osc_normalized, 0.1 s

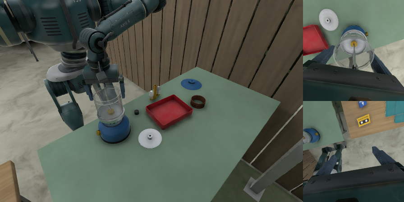R 323 -446 453, 0 0 -100, 0 -100 0, 110. L 407 -14 216, -1 1 -100, -57 -82 0, 110. Base. Camera 858 -179 570, -58 50 -65, 65 76 0

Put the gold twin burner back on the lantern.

[0.000, 0.000, 0.000, 0.000, 0.000, 0.000, -1.00, 0.000, 0.000, 0.096, 0.000, 0.000, 0.000, -1.00, 0.000, 0.000, 0.000]
